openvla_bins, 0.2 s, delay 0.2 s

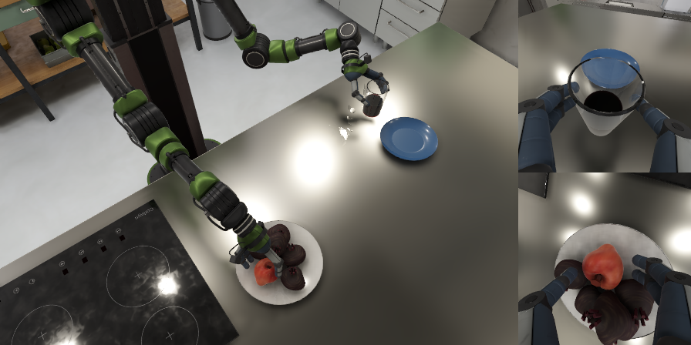R 9 254 1035, 21 77 61, -83 -19 52, 78, tips 0 -48 146, 12 47 147, -12 47 147. L 402 -266 1333, 61 79 1, -74 58 -34, 77, tips 0 47 145, 12 -46 147, -12 -48 147. Camera 1060, -5 -56 -83

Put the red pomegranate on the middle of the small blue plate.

129 131 130 128 128 128 158 128 128 128 128 128 128 128 128 128 114 110 128 128 128 128 171 128 128 128 128 128 128 128 128 128
